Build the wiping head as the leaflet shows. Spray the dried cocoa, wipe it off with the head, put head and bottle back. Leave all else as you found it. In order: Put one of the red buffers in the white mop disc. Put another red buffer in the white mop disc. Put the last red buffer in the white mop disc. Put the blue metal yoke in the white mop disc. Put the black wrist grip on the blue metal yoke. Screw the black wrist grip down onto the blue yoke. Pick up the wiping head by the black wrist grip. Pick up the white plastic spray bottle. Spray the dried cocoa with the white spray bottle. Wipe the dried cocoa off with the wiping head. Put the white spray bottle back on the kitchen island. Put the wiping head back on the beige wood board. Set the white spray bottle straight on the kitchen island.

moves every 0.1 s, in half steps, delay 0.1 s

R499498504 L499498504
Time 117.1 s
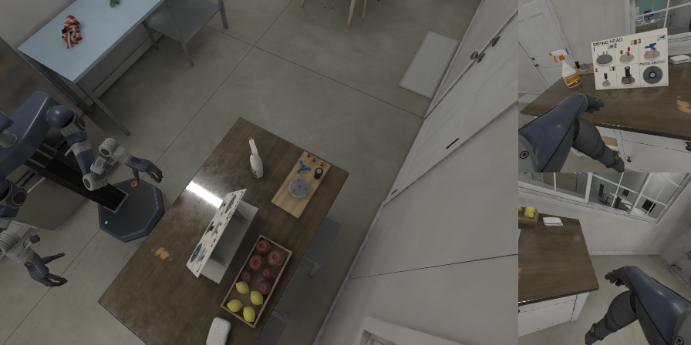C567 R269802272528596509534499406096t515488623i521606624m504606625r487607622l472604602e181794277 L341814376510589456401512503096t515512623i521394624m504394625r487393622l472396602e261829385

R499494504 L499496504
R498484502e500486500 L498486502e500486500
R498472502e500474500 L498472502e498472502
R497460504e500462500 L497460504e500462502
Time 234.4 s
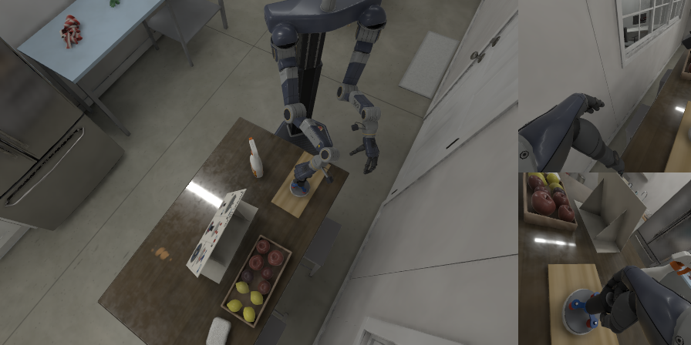C567 R534825376500600501403500476023t502520622i515572624m506544563r490543556l478542551e527787453 L608807395474592470452514587096t515512623i521394624m504394625r487393622l472396602e602808498

R501474504t510488502i500512501m500498507r500497505l501498506 L579444555488478466500
R500466502t508494502m500499507r500499506l501499503 L579448555490476468500
R500460502498500500500t505499501m500500505 L579450555490476472500
R500454502498498498500t503501500m500501504r500500504l500500502 L581452554491476475500
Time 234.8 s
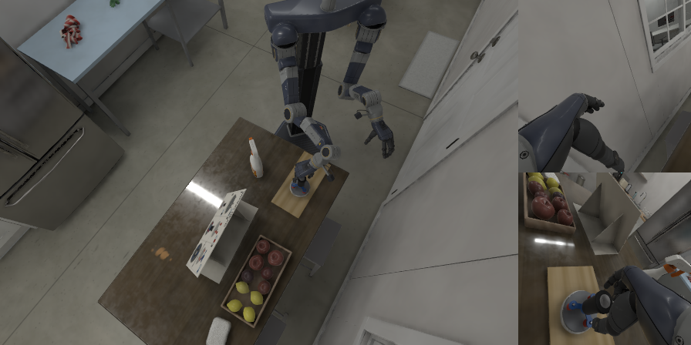C567 R535818376500600500403500476039t513509624i515584625m506543572r490541563l478540556e527785452 L626795407502592460443534575096t515512623i521394624m504394625r487393622l472396602e605812503

R497452504496494497500r500500502l500500502 L583454554493476477500
R497462504493488495500r500500502 L585456556493474481500
R499478506489480492500t501500500l500500502 L585458556494474485500
R499490508487476492500r500500501 L583458556495474489500
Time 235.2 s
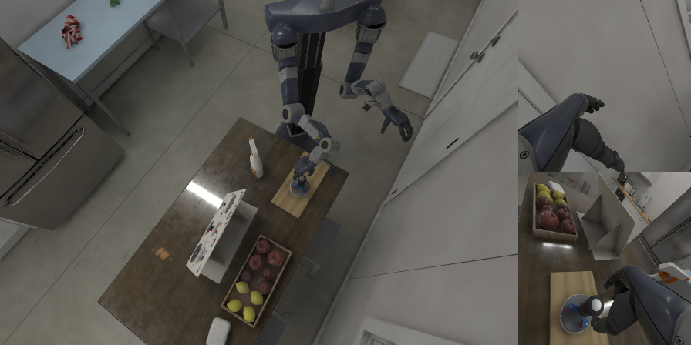C567 R534810376504600495406502467039t514510624i515584625m506544574r490541565l478540558e523788453 L645785419523588458436546561096t515512623i521394624m504394625r487393622l472396602e607813505

R497496506487476492500 L583458554495474493500e504494486
R497498506487476490500l501499501 L585460554497474495500
R499498506487474490500 L587460554498472500500
R497498506487476492500 L587460556497472506500
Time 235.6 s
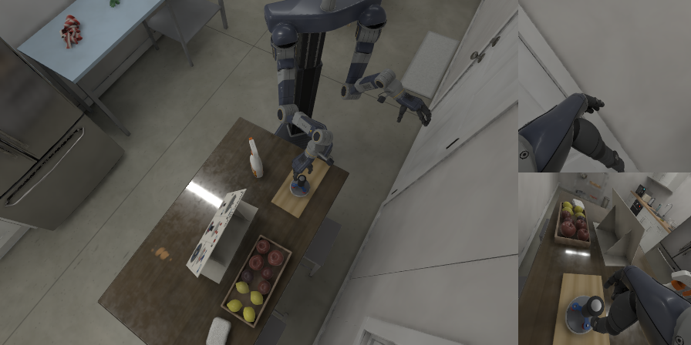C567 R534810377513598487414504449039t515510624i515584625m506544574r490540566l479539560e518796458 L665776431534586461426550546096t515512623i521394624m504394625r487393622l472396602e609811501

R497496506487478492500e472526524 L587460556497474510500
R499496508487478492500 L587458556498474512500
R499498506487478490500 L585458556500472516500
R497498504489480490500 L585456556499472520500
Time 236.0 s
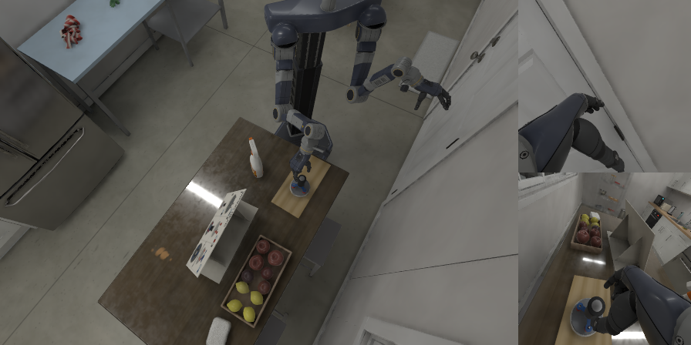C567 R534809378522595480424504435039t515510624i515584625m506544574r490540566l479539560e512802464 L684767443533588467414542528096t515512623i521394624m504394625r487393622l472396602e615802488

R495498503491484493500 L587454556499472524500
R499498506491484495500 L587454556498472526500
R499498506491486495500 L585454556498472528500
R499500504493488495500 L578454553498474528500
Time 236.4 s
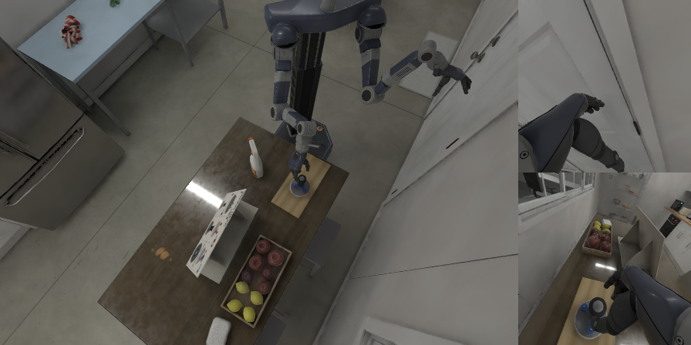C567 R534809378529593477433503426039t515510624i515584625m506544574r490540566l479539560e510806469 L703757455520594471403524508096t515512623i521394624m504394625r487393622l472396602e629782474

R497504504495488495500 L568456548498478526500
R497510504496490497500 L555462540499482522500e549416482
R497512504496494497500 L544468532500484518500e528422486
R497514504 L533476525500486514500e521440493
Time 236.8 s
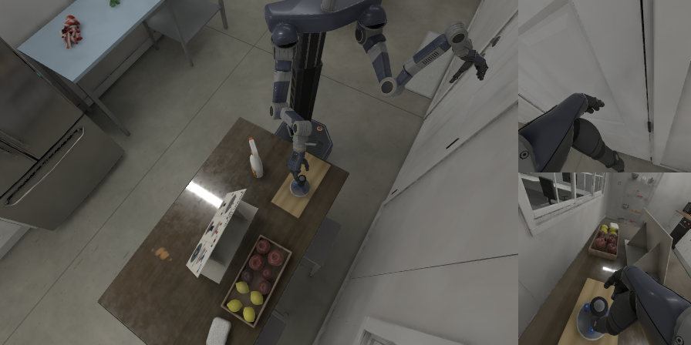C567 R534811378533591476439502421039t515510624i515584625m506544574r490540566l479539560e508808472 L715749464507596472400505494096t515512623i521394624m504394625r487393622l472396602e641763469

R498512502 L524482519499490510500e511456495
L513490512
hold
L498500502500500500500
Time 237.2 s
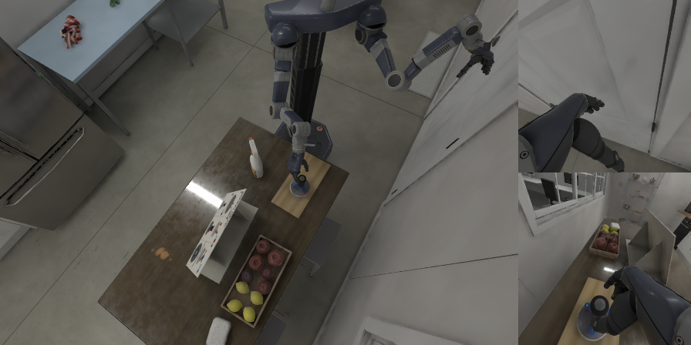C567 R534812378534591476439502421039t515510624i515584625m506544574r490540566l479539560e508809473 L719747467503596472401500489096t515512623i521394624m504394625r487393622l472396602e643757469

hold
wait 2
R497500504
R495500503 L496500501
hold
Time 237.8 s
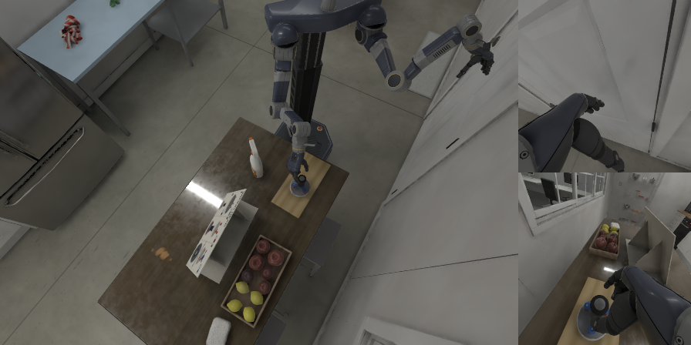C567 R534813378534591476439502421039t515510624i515584625m506544574r490540566l479539560e508809474 L718747466503596472401500489096t515512623i521394624m504394625r487393622l472396602e643757469

hold
L497498504
hold
R500498502t500499500i500502500m500500501
Rt500495501i502507501m499501512
Rt500487501i505512501m498514535
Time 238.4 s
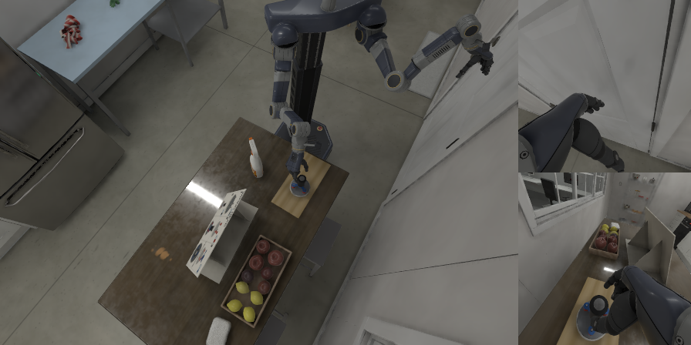C567 R534813378534591476439502421040t515509624i515585626m506544575r490540566l479539560e508809474 L718747466503596472401500489096t515512623i521394624m504394625r487393622l472396602e643757469

Rt500482499i507517499m499537546
Rt500484498i506512499m501557537
Ri504509498m502542517
Rm501527502
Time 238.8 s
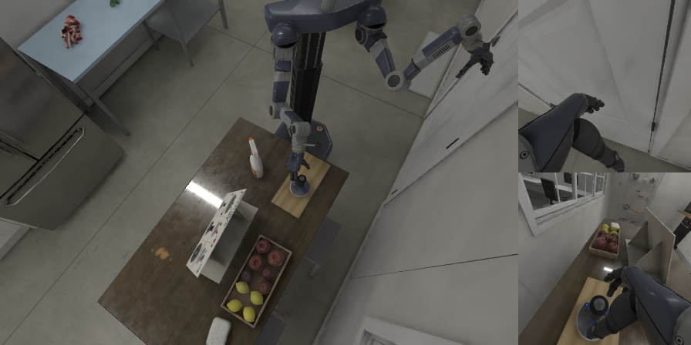C567 R534813378534591476439502421091t515490624i522603625m505588626r490540566l479539560e508809474 L718747466503596472401500489096t515512623i521394624m504394625r487393622l472396602e643757469

Rm500512499
hold
R500510502498498500500t500508501i500489501m500490499
R500526500t500511501i500485501m500489499
